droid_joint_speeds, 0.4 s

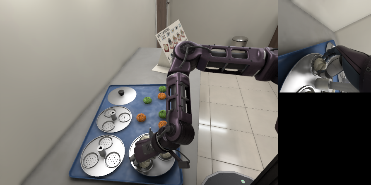R joints 97 18 -117 104 46 -70 79, 532 -11 43, 12 -29 -95, 95 31 3, 37, tips 12 15 105, 20 65 106, 5 64 105, -8 34 52, -18 34 47. Torso joints 609. Base. Camera 486 258 555, 10 -79 -61, -99 -6 -9

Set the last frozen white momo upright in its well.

[0.03, -0.03, -0.02, 0.00, 0.03, 0.00, 0.03, 0.64, -0.001, 0.004, -0.002, 0.000, -0.002, -0.002, 0.000, -0.003, -0.002, 0.000, 0.002, -0.004, 0.002, 0.000, -0.003, -0.005, 0.000, 0.000, 0.000]
